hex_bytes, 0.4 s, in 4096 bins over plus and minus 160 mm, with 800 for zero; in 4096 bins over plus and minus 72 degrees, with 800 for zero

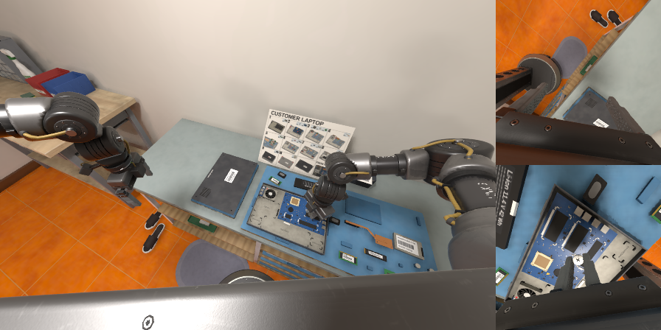R 266 677 277, 0 100 0, 39 0 -92, 18. L -364 492 296, 0 100 0, -5 0 100, 110. Base. Camera 1582, 0 78 62, 100 0 0

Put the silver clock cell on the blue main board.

6415C0851800800800E8C800800800800800800000800800800
